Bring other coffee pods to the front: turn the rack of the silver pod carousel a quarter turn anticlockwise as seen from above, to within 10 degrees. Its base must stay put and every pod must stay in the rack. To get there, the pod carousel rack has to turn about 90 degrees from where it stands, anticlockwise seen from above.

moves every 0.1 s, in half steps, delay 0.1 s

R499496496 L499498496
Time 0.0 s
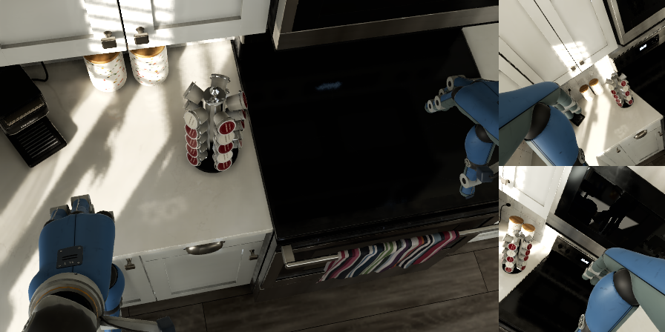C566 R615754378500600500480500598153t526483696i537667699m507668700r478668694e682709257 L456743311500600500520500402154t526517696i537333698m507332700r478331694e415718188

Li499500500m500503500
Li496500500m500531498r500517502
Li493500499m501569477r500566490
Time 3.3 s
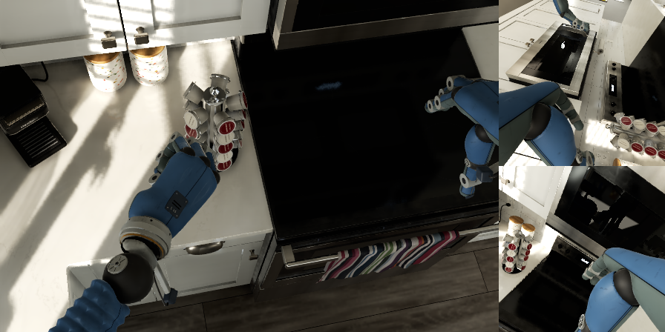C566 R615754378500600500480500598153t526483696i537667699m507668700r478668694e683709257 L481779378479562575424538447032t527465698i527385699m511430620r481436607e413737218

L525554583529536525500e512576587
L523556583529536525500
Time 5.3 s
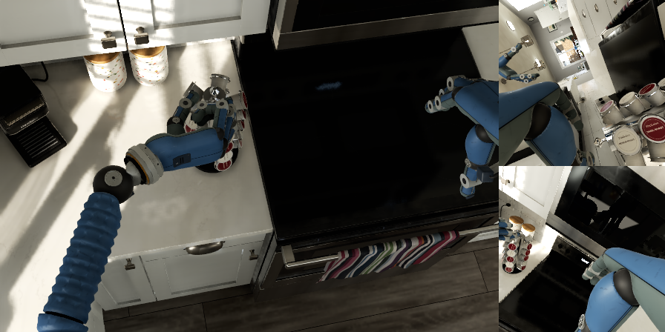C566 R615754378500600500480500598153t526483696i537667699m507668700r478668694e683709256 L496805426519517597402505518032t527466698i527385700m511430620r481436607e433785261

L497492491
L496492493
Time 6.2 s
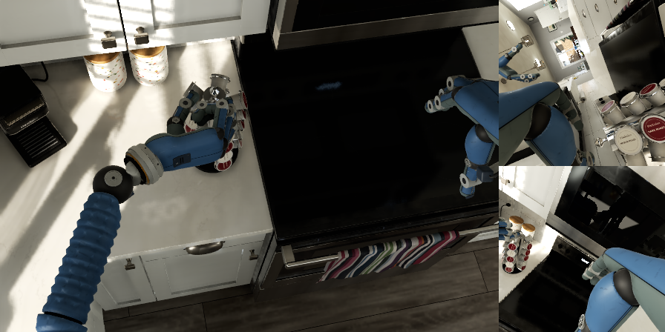C566 R615754378500600500480500598153t526483696i537667699m507668700r478668694e683709256 L496804425519517597402505518032t527466698i527385700m511430620r481436607e432785260

L503522527501502501500i500504500
L509528539t499497500i500504500
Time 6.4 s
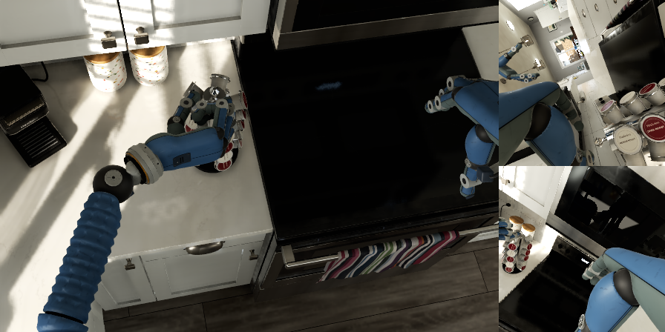C566 R615754378500600500480500598153t526483696i537667699m507668700r478668694e683709256 L496805426519517597402505518027t527462698i527387700m511431620r481436607e433785261

L510526543t499497500i500504500
L510522537t500497500i500504500
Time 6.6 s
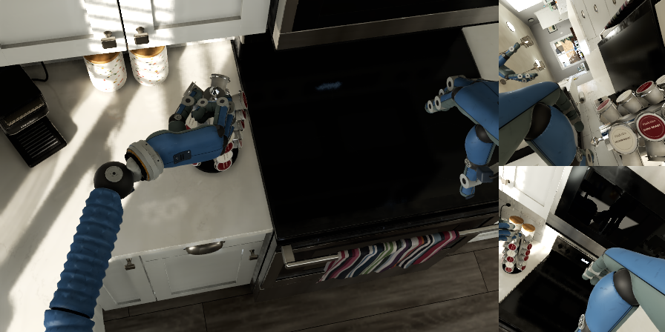C566 R615754378500600500480500598153t526483696i537667699m507668700r478668694e683709256 L497807429520517596402505519025t527460698i527389700m511431620r481436607e438787264

L508514526t500497500i500504500
L502506514t500497500i500504500
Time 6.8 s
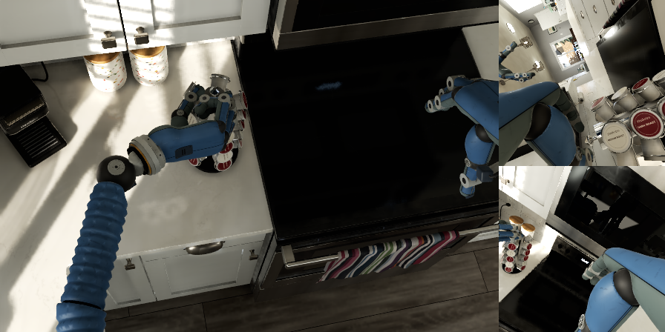C566 R615754379500600500480500598153t526483696i537667699m507668700r478668694e683709256 L498810433521517596402505520022t526458698i528391700m511431620r481436607e444789268

Lt500497500i500505500
Lt500497500i500505500
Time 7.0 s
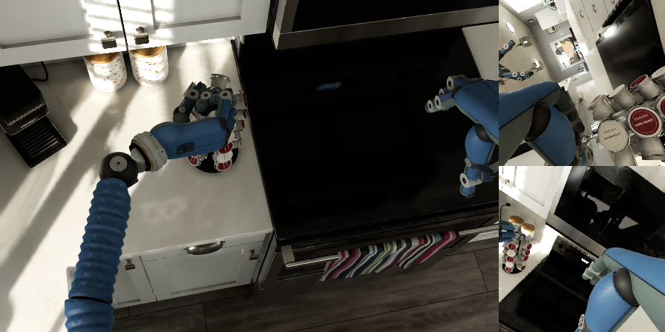C566 R615754378500600500480500598153t526483696i537667699m507668700r478668694e683709256 L499811435520517596402505520019t526457698i528393700m511431620r481436607e447790270

Lt500497500i501505500
Lt500497500i501505500
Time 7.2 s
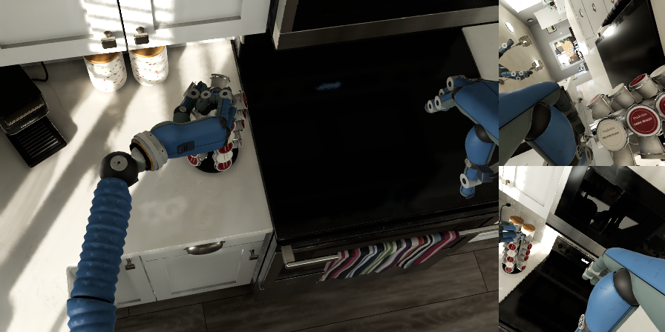C566 R615754378500600500480500598153t526483696i537667699m507668700r478668694e683709256 L498811435520517597402505519016t526455698i528396700m511431620r481436607e448790270

Lt500497500i501505500
Lt500497500i500505500
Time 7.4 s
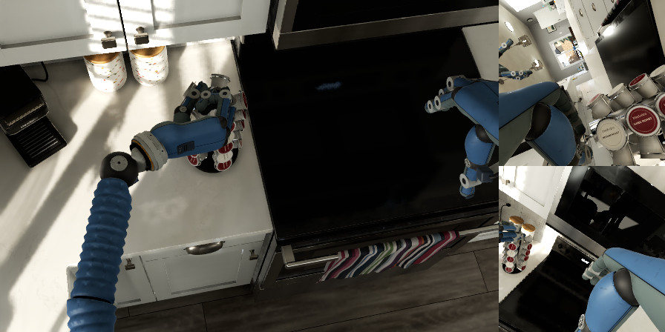C566 R615754378500600500480500598153t526483696i537667699m507668700r478668694e683709256 L498811436520517597402505519013t527453698i529399700m511431620r481436607e448790270

Lt500496500i500505500
Lt500496500i499500500
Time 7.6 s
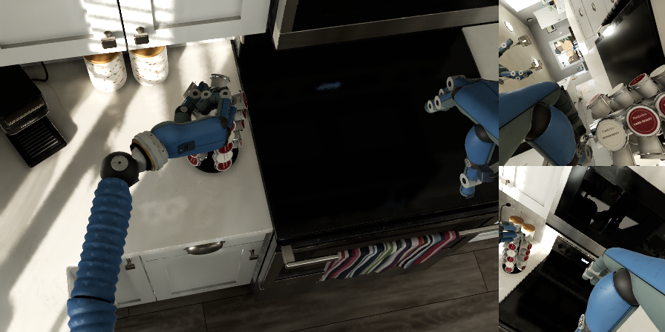C566 R615754378500600500480500598153t526483696i537667699m507668700r478668694e683709256 L498811436520517597402505519009t527451698i529402700m511430620r481436607e448790270

Lt500496500i500499500
L499498493t500499500i501505499m500500499
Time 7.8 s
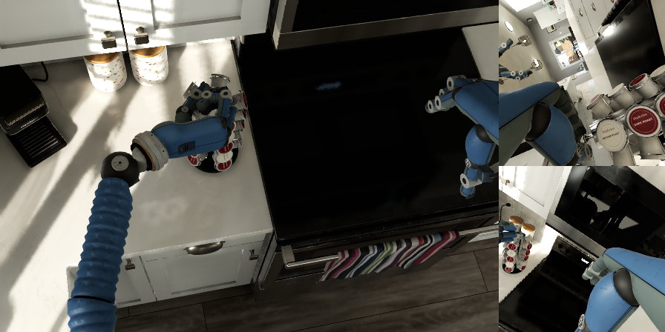C566 R615754378500600500480500598153t526483696i537667699m507668700r478668694e683709256 L498811436520517597402505519007t527449698i529403700m511430620r481436607e448790270

Lt500494498i502512497m500500496r500499496
Lt501489496i503517495m500501495r500500495
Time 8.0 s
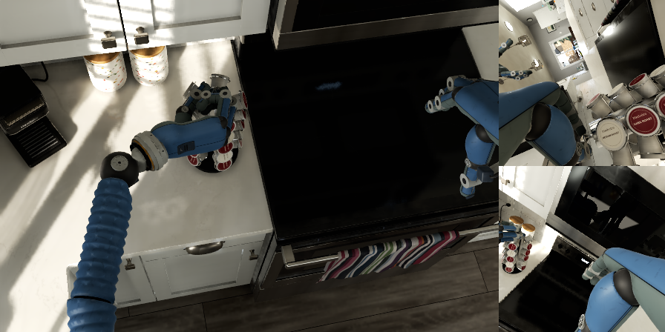C566 R615754378500600500480500598153t526483696i537667699m507668700r478668694e683709256 L498811436520517597402505519006t527448698i529402700m511430620r481436607e448790270

Lt501487496m500501495r500500495
Lt501487496i502515495m500500495r500500495
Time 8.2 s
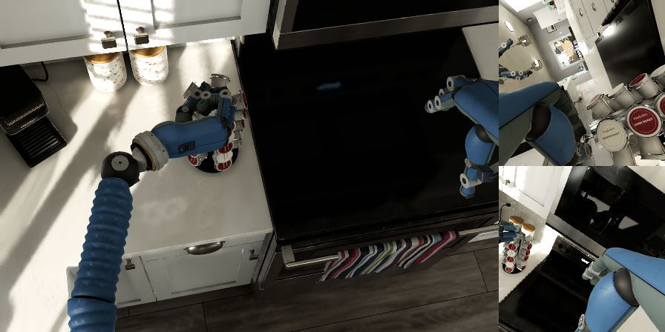C566 R615754378500600500480500598153t526483696i537667699m507668700r478668694e683709256 L499811436520517597402505519005t527448697i529405700m511430617r481435603e448790270

Lt502487497m500500495r500500495
L499498493500496500500m500500495r500499496
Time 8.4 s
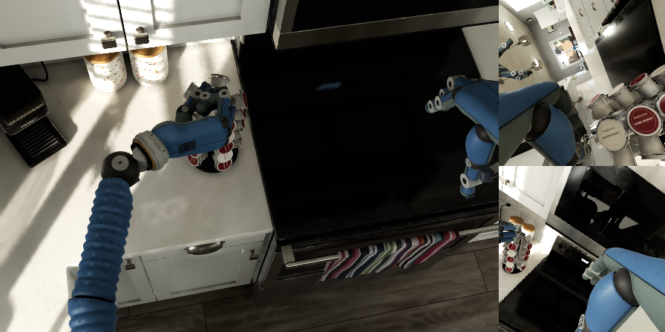C566 R615754378500600500480500598153t526483696i537667699m507668700r478668694e683709256 L499811436520517597402505519003t525447697i530405700m511431614r481435600e448790270

L499500493500490500500m500500495r500499496
L502502493500478500500m500500495r500499496
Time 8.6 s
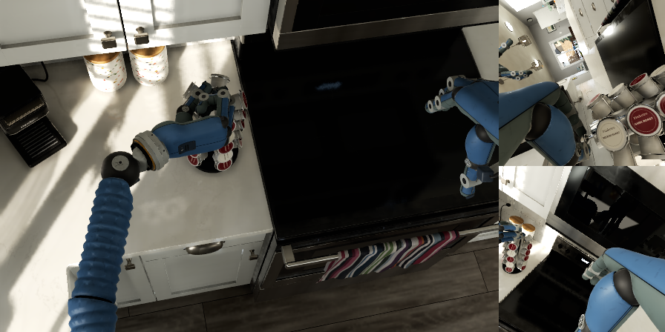C566 R615754378500600500480500598153t526483696i537667699m507668700r478668694e683709256 L499811436519517597402505519002t525446697i529406700m511431610r481435597e448790270

L504504493500468500500t504489497i502514496m500500495r500499496e462508480
L507504493500460500500m500500495r500499496e464504479
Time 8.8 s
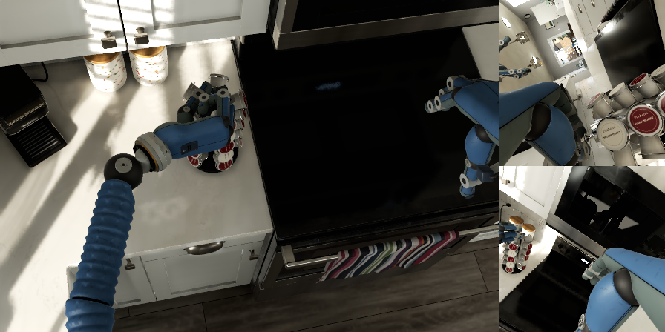C566 R615754378500600500480500598153t526483696i537667699m507668700r478668694e683709256 L499811436515517597401505515001t525445697i529406699m511430607r481434594e445790269

L509504495499456499500e479498487
L510504496499454499500m500498498r500498498e499482499
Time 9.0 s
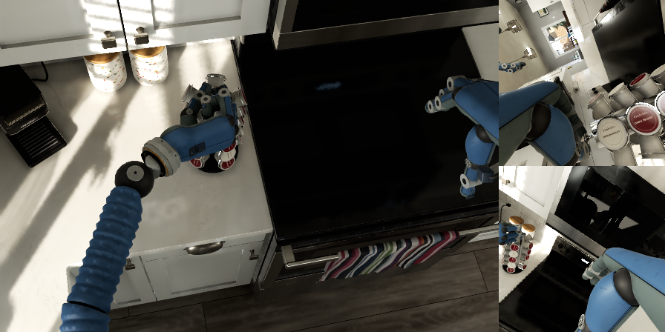C566 R615754378500600500480500598153t526483696i537667699m507668700r478668694e683709256 L499811436505517598400505504001t525445697i529406700m511430604r481433592e440789266

L512504495500452500500
L513502496500452500500
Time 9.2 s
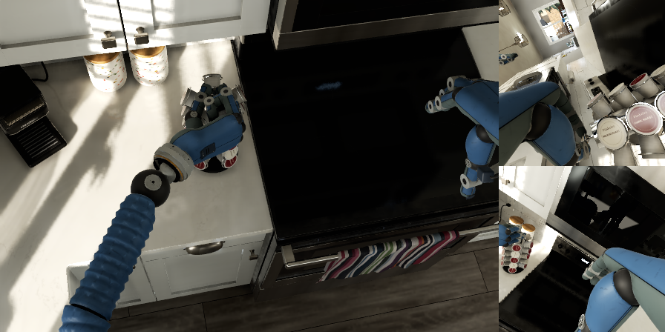C566 R615754378500600500480500598153t526483696i537667699m507668700r478668694e682709257 L499811436492517598401505491002t525445697i529406700m511430602r481432590e438787265

L511502498500452500500e564418525
L510502499499452499500
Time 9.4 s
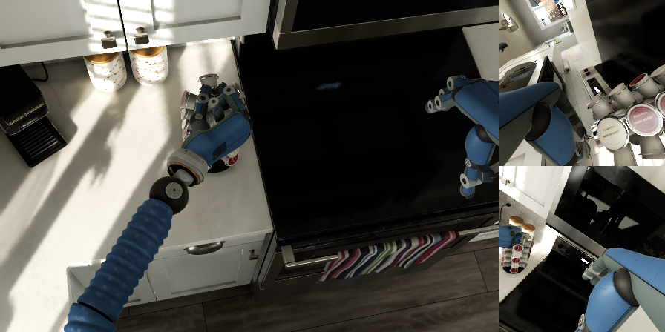C566 R615754378500600500480500598153t526483696i537667699m507668700r478668694e682709257 L500811436479517596403505478002t525445697i529406700m511429602r481431590e439783265

L508502500497452500500
L507504499499452501500t505489497m500499499
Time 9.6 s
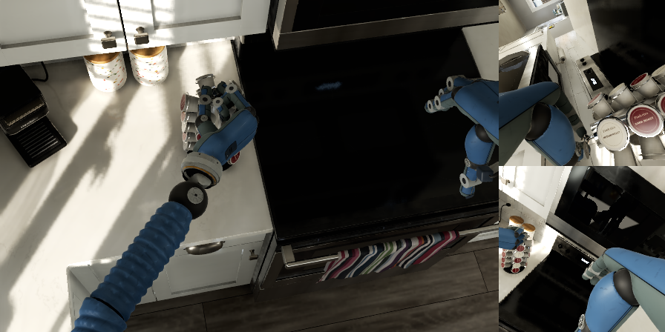C566 R615754378500600500480500598153t526483696i537667699m507668700r478668694e682709257 L500811436467517593406505465002t525446697i529407700m511429602r481431590e444775266

L506504500499450501500
L504504502499450501500
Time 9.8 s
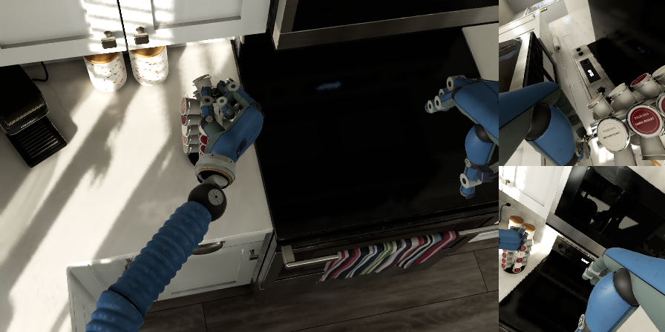C566 R615754378500600500480500598153t526483696i537667699m507668700r478668694e682709257 L500810436455517588411506454003t525446697i529407700m511428602r481431590e451769269

L506504503497450500500e639494543
L506504503497450500500
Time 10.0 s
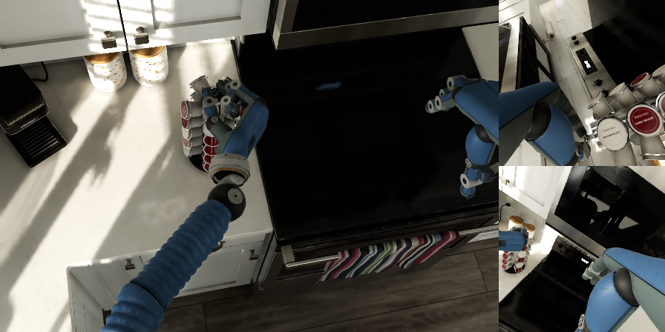C566 R615754378500600500480500598153t526483696i537667699m507668700r478668694e682709257 L500810437444516581418506443003t525446697i529407700m511428601r481431590e460765271

L506504503497448500500
L504506502497452500500
